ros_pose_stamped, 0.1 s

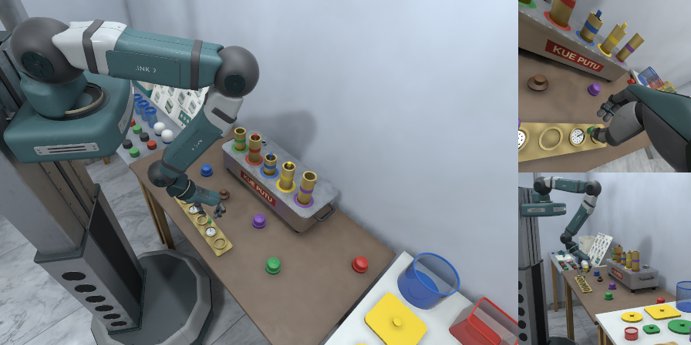R 315 -18 120, 0 0 -100, 99 -13 0, 22, tips 15 28 124, 24 65 125, 7 66 125. Camera 330 -589 900, 17 68 -72, 98 -18 6
pose: {position: {x: 0.3151, y: -0.0182, z: 0.1196}, orientation: {x: -0.751, y: -0.660, z: 0.001, w: 0.000}}
gripper: {position: 0.0224}
thumb: {thumb_x: 0.0151, thumb_y: 0.0279, thumb_z: 0.1245}
index: {index_x: 0.0238, index_y: 0.0651, index_z: 0.1254}
middle: {middle_x: 0.0066, middle_y: 0.0655, middle_z: 0.1250}

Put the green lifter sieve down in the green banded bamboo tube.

pose: {position: {x: 0.3102, y: -0.0223, z: 0.1115}, orientation: {x: -0.757, y: -0.654, z: 0.001, w: 0.000}}
gripper: {position: 0.0223}
thumb: {thumb_x: 0.0151, thumb_y: 0.0280, thumb_z: 0.1245}
middle: {middle_x: 0.0066, middle_y: 0.0656, middle_z: 0.1250}
